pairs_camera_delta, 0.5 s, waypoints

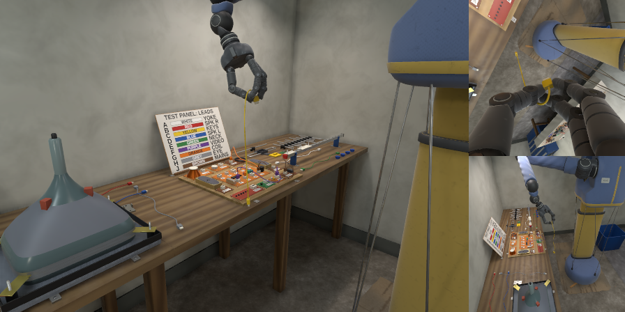R 61 -197 943, 39 92 -10, 88 -40 -24, 0, tips 0 -14 176, 15 18 178, -15 -3 173. Base. Camera 1232, 0 -96 -29

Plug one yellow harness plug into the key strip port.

position x=+60 y=+95 z=+25 rotation rx=-3.9 ry=-12.0 rz=+2.5 thumb thumb_x=+0 thumb_y=+21 thumb_z=-10 index index_x=+0 index_y=-28 index_z=-13 middle middle_x=+0 middle_y=-8 middle_z=-4 | base forward=+0 left=+0 turn_left=+0.0
